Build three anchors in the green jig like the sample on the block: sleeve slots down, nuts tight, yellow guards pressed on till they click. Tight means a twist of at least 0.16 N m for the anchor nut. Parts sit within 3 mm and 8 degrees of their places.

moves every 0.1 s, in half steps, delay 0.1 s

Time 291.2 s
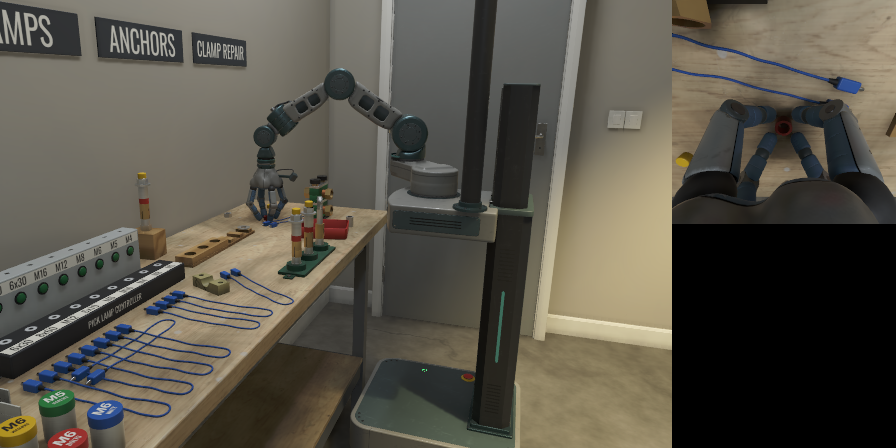C515 R445609687500600500411500454031t500475658i526500658m500525658r475500658e504503684

Rt500505500i494500500m500494500r506500500
Rt500505500i495500500m500495500r506500500
Rt500505500i494500500m500494500r506500500
Rt500501500i498500499m500497499r503500499
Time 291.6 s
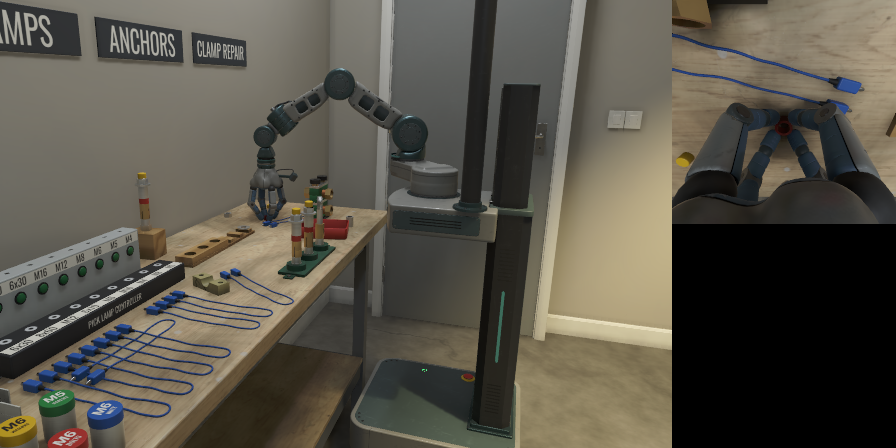C515 R445609687500600500411500454021t500479658i521500658m500520658r480500658e504503684

Rt500504497i493500496m500492496r507500496
Rt500507496i489500494m500488494r512500494
Rt500508496i487500494m500487493r513500493
hold
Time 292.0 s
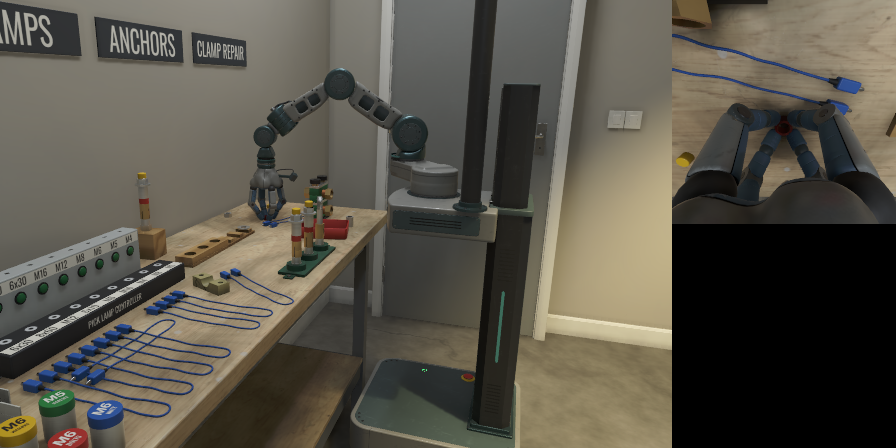C515 R445609687500600500411500454019t500480657i519500657m500518658r481500658e504503684

hold
R504488493
R511476480i488500494
R523462458
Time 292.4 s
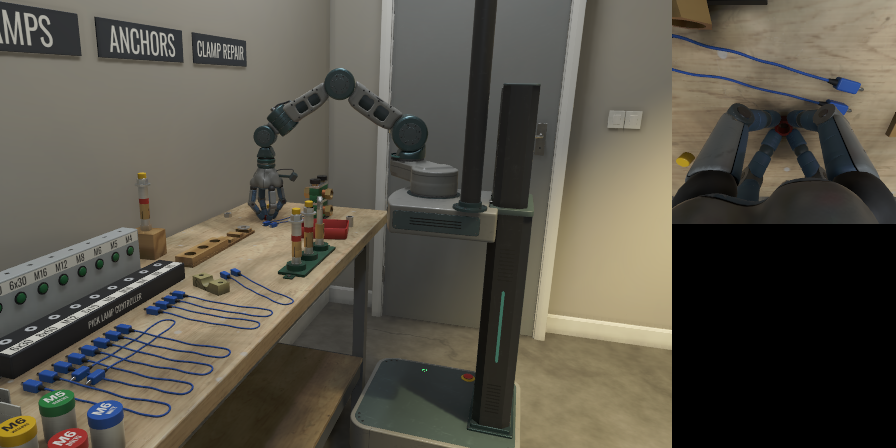C515 R445608686500600500411500455018t500481657i519500657m500518657r482500657e505501683

R535454440500498500500
R542446427e547460471
R545442421e550462471
R546440420
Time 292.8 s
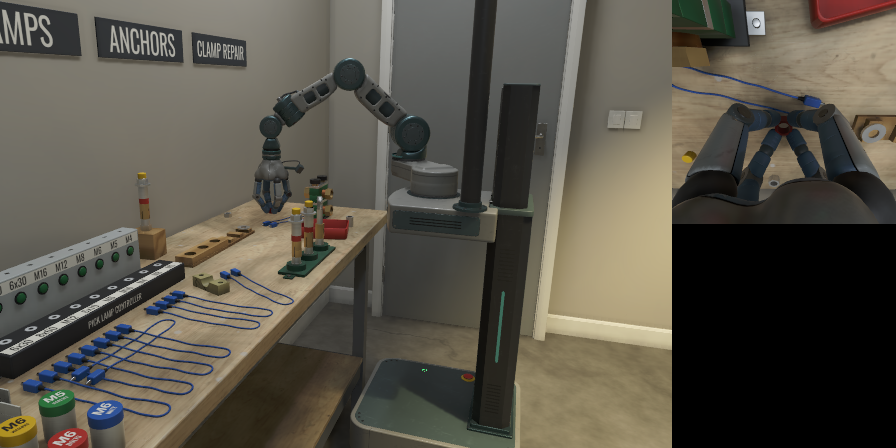C515 R452598673499600500411500454018t500481657i519500657m500518657r482500657e515493677

R546440420
R545442418
R545442418
R545440418
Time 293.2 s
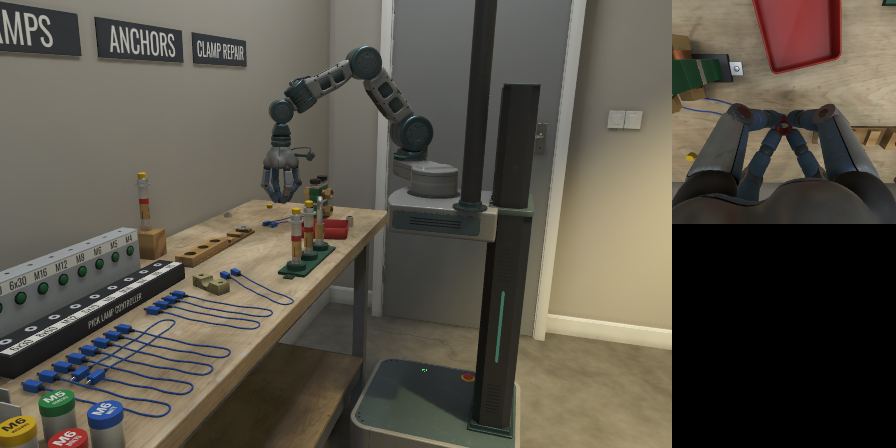C515 R462585656499600500411500454018t500481657i519500657m500518657r482500657e524485672

R546442420
R548444418
R547448415
R549454411
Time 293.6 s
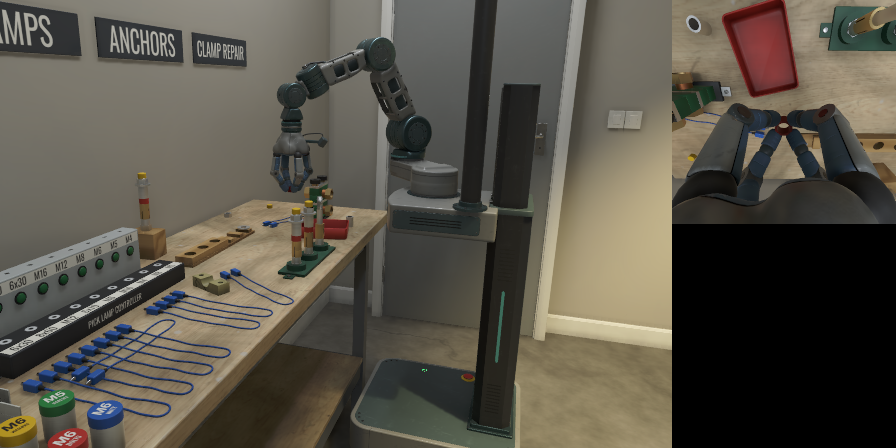C515 R471573638499600500411500454018t500481657i519500657m500518657r482500657e532480668

R552464411
R552472408
R552480408
R550490410
